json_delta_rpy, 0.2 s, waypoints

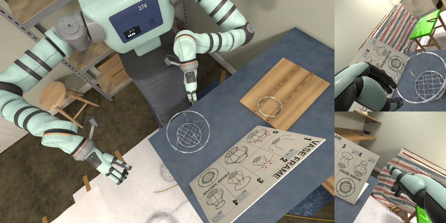R 531 -246 1131, 9 36 -93, 99 9 13, 0, tips 54 80 67, 19 68 88, 4 70 93. L 380 66 1033, 13 -4 -99, -95 26 -14, 18, tips 13 -24 104, 18 -55 105, 4 -55 106. Base. Camera 663 -32 1652, -40 -3 -92, 40 89 -20

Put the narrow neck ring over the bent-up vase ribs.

{"right": {"position": {"x": -0.1, "y": -0.4, "z": 0.1}, "thumb": {"thumb_x": 0.0, "thumb_y": 0.0, "thumb_z": 0.1}, "index": {"index_x": 0.0, "index_y": 0.0, "index_z": -0.1}, "middle": {"middle_x": 0.0, "middle_y": 0.1, "middle_z": 0.0}}, "left": {"position": {"x": 27.7, "y": 34.7, "z": -14.0}, "rotation": {"roll": 0.4, "pitch": 0.5, "yaw": -3.5}, "grip": 0.23, "thumb": {"thumb_x": 0.1, "thumb_y": -0.1, "thumb_z": 0.0}, "middle": {"middle_x": 0.0, "middle_y": 0.1, "middle_z": 0.0}}}
